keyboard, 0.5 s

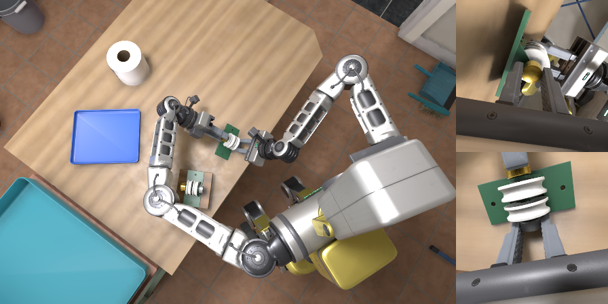R 43 999 228, -63 74 24, 36 0 93, 24. L -18 960 252, 79 54 -30, 56 -83 -3, 24. Base. Camera 1026, 0 98 20, 100 0 0

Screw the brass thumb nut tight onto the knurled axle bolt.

R> x23 L> i28 e19 l11 x24
